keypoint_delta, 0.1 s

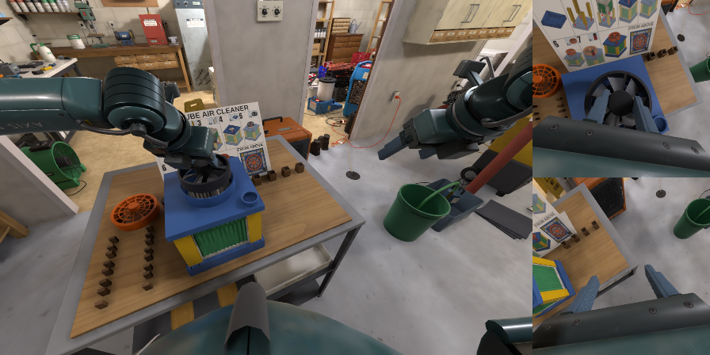R 289 220 327, -3 84 54, 100 1 5, 80. L -146 258 351, 7 83 55, 99 0 -11, 41. Base. Head -4 41. Camera 550, 0 66 75, 100 0 0

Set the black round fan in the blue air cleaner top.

R500500500 L499506500496501498508501498 B500500500
